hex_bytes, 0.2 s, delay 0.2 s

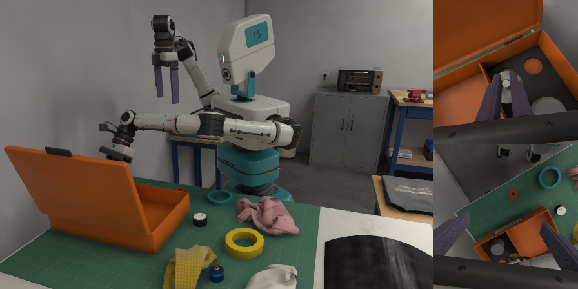R -190 240 1184, 0 100 0, 54 0 -84, 128. L -402 500 940, -39 79 -48, -78 0 63, 15. Base. Camera 629, 0 34 94, 100 1 0

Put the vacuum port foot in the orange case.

8008008008008008000007FC7E190A8137EF7F5FD2800800800
